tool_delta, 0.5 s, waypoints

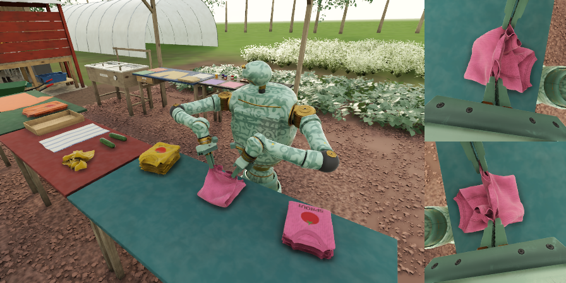R -13 651 940, 26 89 -36, -61 -14 -78, 3. L 95 652 862, -44 89 13, 56 15 82, 4. Base. Camera 786, -1 48 88, 100 2 0

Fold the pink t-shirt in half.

R489461517491500498499 L489535517508501502496 B501500500
